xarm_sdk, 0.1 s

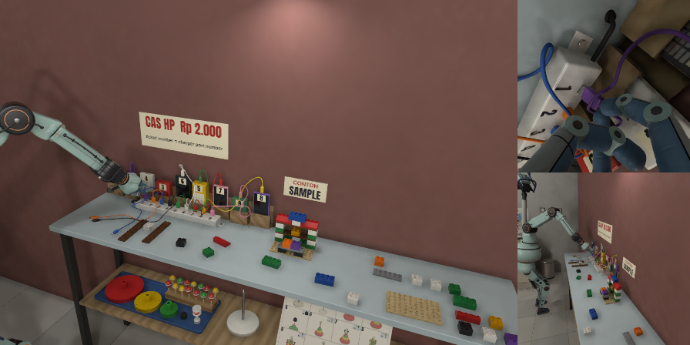R 538 -487 72, 67 -22 -71, 71 -8 70, 12, tips 0 28 99, 7 1 140, -7 1 140. Base. Camera -873 -1182 829, 91 12 -39, 14 -99 4
arm.set_servo_cartesian([538.0, -486.8, 71.5, 135.2, 5.9, 77.8])
arm.set_gripper_position(72)
arm.move_thumb(0.0, 28.1, 99.4)
arm.move_index(6.7, 1.3, 140.2)
arm.move_middle(-7.1, 1.3, 139.9)
base.move(0.0, 0.0, 0.0)

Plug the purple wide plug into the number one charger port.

arm.set_servo_cartesian([537.3, -488.5, 69.2, 135.1, 5.2, 77.7])
arm.set_gripper_position(61)
arm.move_thumb(0.0, 28.0, 99.4)
arm.move_index(-5.9, -1.5, 133.0)
arm.move_middle(4.9, -3.0, 132.0)
base.move(-0.1, -0.1, 0.0)
